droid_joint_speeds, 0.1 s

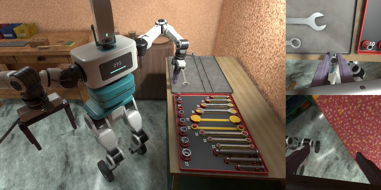R joints 19 112 6 116 -59 102 -153, 298 -411 258, 0 0 -100, 0 -100 0, 128. L joints 72 112 -74 136 -78 86 78, 220 400 79, -8 -11 -99, 81 -59 0, 22. Torso joints 342. Base. Camera 860 -439 787, -60 50 -63, 67 74 -5

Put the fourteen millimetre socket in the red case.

[0.03, -0.01, -0.02, 0.01, 0.00, 0.01, 0.00, 0.00, -0.01, -0.95, 0.42, -0.17, 0.05, 0.38, 0.74, 1.00, 0.000, 0.000, 0.000, 0.00]
